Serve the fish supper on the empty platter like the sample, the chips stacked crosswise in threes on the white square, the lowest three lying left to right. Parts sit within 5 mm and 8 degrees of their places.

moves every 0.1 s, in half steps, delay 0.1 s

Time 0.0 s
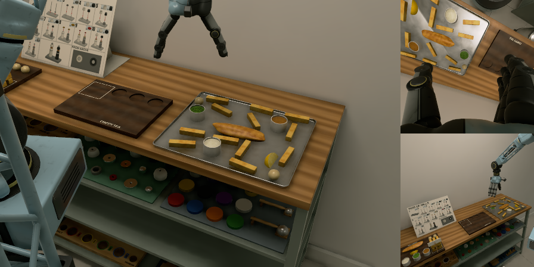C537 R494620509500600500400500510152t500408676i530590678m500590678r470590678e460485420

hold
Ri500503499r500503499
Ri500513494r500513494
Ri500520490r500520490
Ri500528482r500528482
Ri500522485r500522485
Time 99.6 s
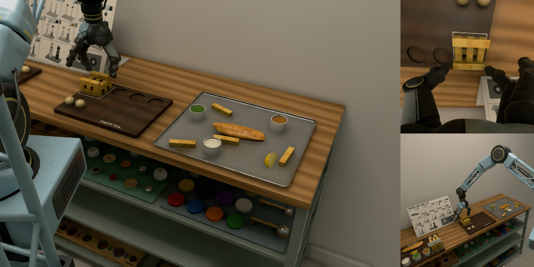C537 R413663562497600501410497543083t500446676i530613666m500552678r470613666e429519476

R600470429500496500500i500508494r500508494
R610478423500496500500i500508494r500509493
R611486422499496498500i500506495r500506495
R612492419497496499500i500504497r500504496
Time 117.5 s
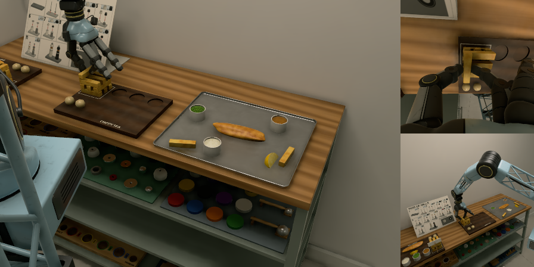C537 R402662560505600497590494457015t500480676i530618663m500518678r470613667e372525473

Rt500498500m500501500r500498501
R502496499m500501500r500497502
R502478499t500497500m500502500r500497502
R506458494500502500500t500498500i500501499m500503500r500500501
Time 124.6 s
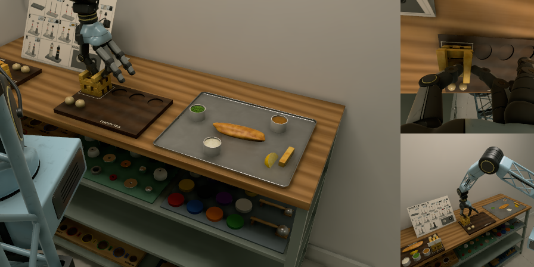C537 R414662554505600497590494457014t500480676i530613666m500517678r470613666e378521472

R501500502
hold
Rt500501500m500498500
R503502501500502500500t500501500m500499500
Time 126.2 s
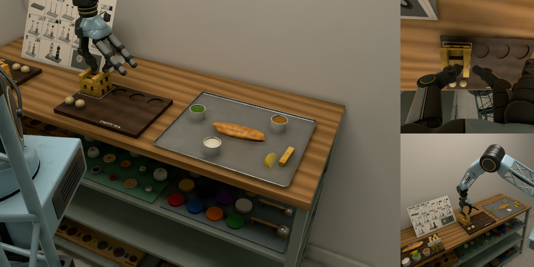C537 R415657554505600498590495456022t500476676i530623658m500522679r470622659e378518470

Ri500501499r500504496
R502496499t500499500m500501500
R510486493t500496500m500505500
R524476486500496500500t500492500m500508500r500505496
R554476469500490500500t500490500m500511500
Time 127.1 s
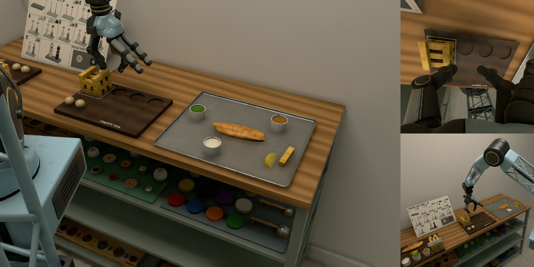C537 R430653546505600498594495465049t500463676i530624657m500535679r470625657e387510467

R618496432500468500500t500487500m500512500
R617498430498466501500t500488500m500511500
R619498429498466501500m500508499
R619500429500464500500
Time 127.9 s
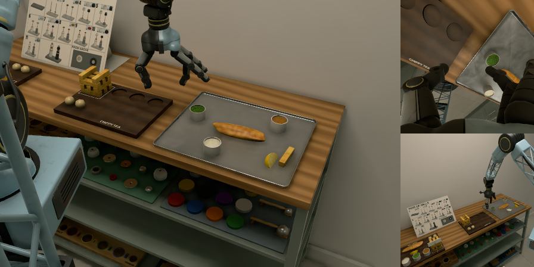C537 R477652518505600501599495513085t500445676i530624657m500553678r470625656e423498458

R619500429500460500500
R619498429500460500500
R617500430500460500500
R617500430498460501500
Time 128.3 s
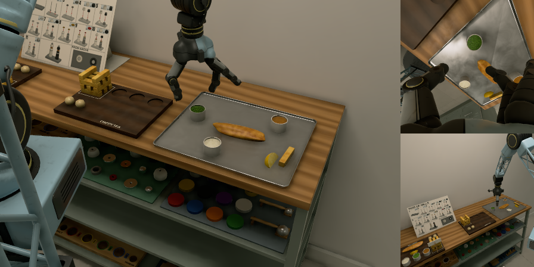C537 R500652504504600502591496541085t500445676i530624657m500554678r470625656e442497451

R618502432498462501500
R620504431500464500500e584514464
R617508430500466500500
R617512430500468500500
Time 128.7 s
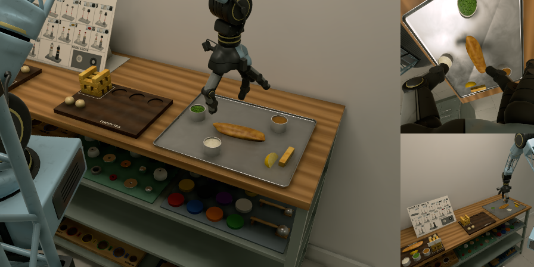C537 R524653490503600502577497564085t500445676i530624657m500554678r470625656e460498443

R615518431500470500500
R615528431500472500500
R609536436500476500500
R594550443500482500500
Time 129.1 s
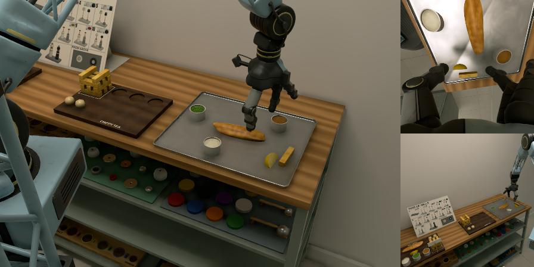C537 R547656476502600502561497579085t500445676i530624657m500554678r470625656e477504435

R576562455502488499500
R546566472502492499500
R523560487
R505536497
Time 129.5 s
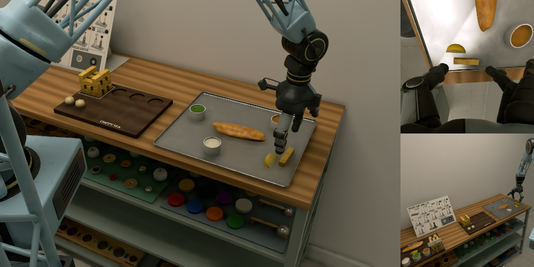C537 R563668467501600503553498585085t500445676i530624657m500554678r470625656e492514431

R500514500
hold
hold
R498500501
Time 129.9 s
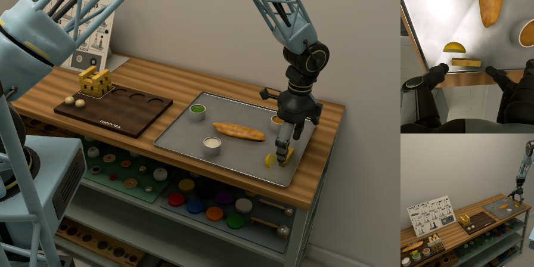C537 R564672466501600503552497585085t500445676i530624657m500554678r470625656e494517432

hold
R499502498
R497508499
R496518498500502500500
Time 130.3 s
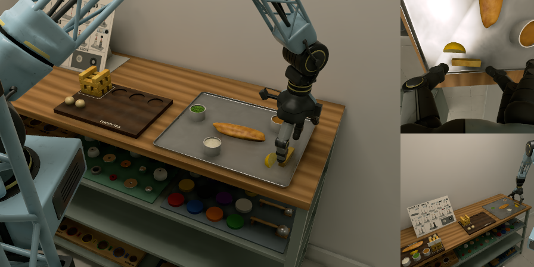C537 R564673466501600503553497585085t500445676i530624657m500554678r470625656e494517432

R496526501
R497530499
R498528501
R500522500
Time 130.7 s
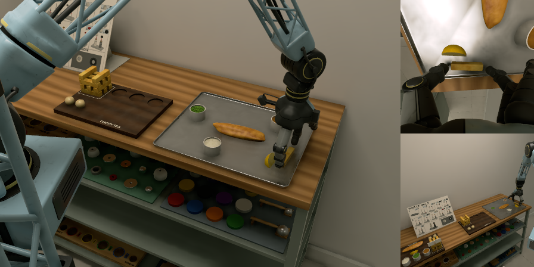C537 R563678466501600503553497585085t500445676i530624657m500554678r470625656e496519433

R500514500
R500508500
hold
hold
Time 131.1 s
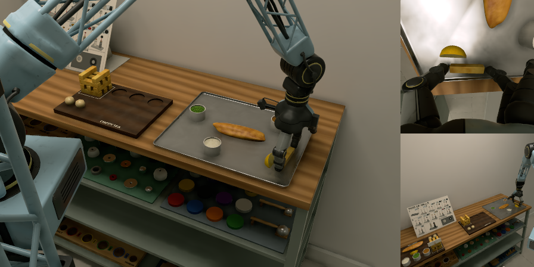C537 R563680467501600503553497585086t500445676i530624657m500554678r470625656e497521434

Rt500503499m500496500
Rt500505499m500495500
Rt500505500m500495500
Rt500505500m500495500
Rt500505500m500495500
Rt500502500i500499501m500497500r500499501
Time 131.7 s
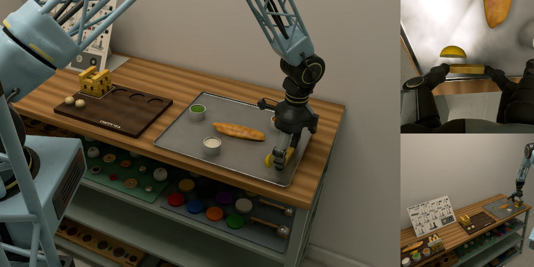C537 R563680466501600502553497585077t500449676i530624657m500549678r470625656e497521434

Rt500502500i500495504m500496500r500494505
Rt500503500i500493506m500496500r500493506
R500488500i500493506r500493506
R498468501i500494505r500493505
R489442505
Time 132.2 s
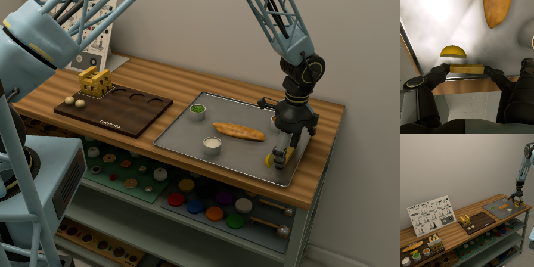C537 R563679467501600503553497585076t500449676i530618663m500548678r470618662e497521434

R472418516
R449410531
R423416546
R403434557i500499501m500496500r500499501
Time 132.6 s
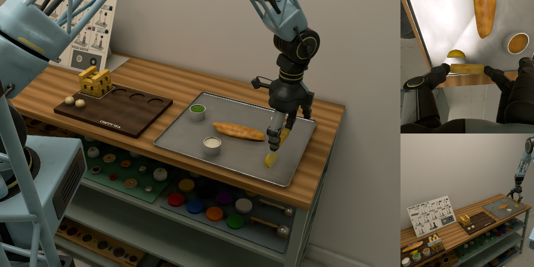C537 R556664471502600503553496585075t500449676i530615665m500548678r470614665e488511432

R393450563498498501500
R387464565
R384476567498496501500t500503500i500501499
R383484570i500502498
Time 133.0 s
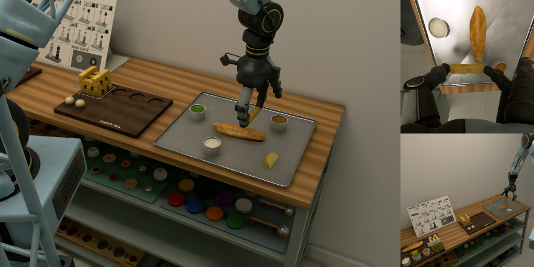C537 R535654483502600503553497585075t500449676i530614666m500548678r470613666e472500436

R383490570
R385494569500498500500i500499500
R384496567500496500500i500497502
R382498568
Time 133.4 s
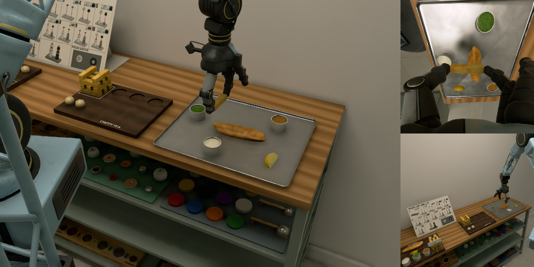C537 R512652497502600502551497586075t500450676i530615665m500548678r470613666e458496441

R383500570499496503500
R385500569
R384500567501496502500
R382500568
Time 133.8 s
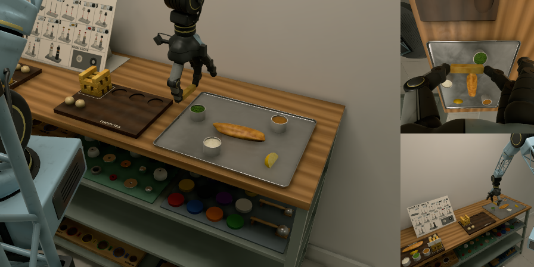C537 R488652510501600502549498587075t500450676i530613666m500548678r470613666e445495447

R382500568500496500500e427506531
R383500570e428508533
R382500568500496500500e433510530
R384498567
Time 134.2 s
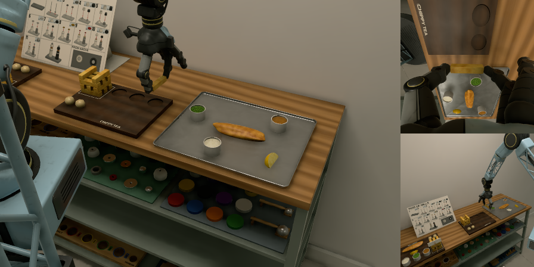C537 R464652524501600502547498588075t500450676i530613666m500548678r470613666e431496454

R384500567501496502500
R383502570
R382502568
R385502569502498499500
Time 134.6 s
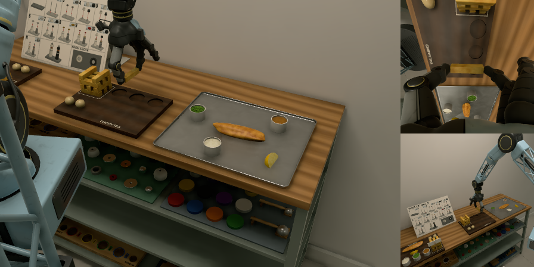C537 R441652538501600502545498589075t500450676i530613666m500548678r470613666e419499459

R384504567
R390506565501498502500
R400508559501498502500
R421514547
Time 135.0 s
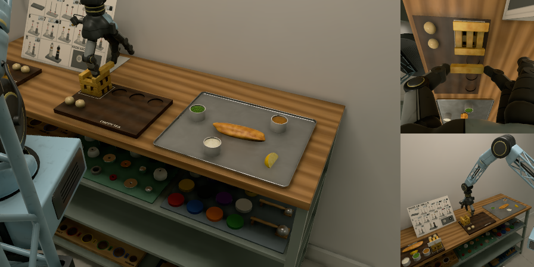C537 R418653551501600502544498590075t500450676i530613666m500548678r470613666e407505465

R443522530
R469520518
R490512507
hold
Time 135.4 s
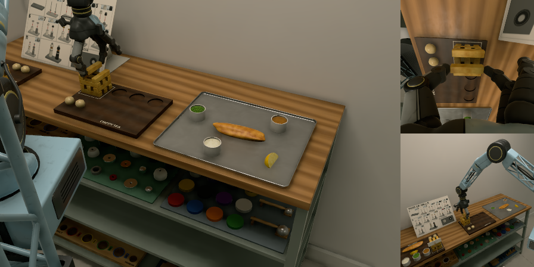C537 R408657557501600502544497590075t500450676i530613666m500548678r470613666e400510469

hold
hold
R500510500
R500520500
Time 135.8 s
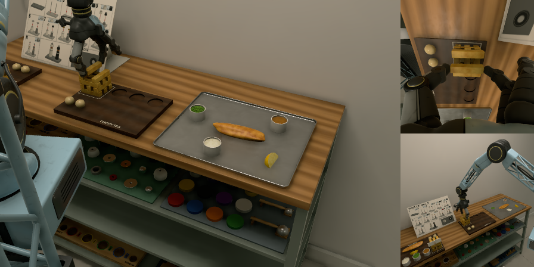C537 R408657557501600503544497590075t500450676i530613666m500548678r470613666e400511470

R500528500
R501524502
R500516500
R500510500
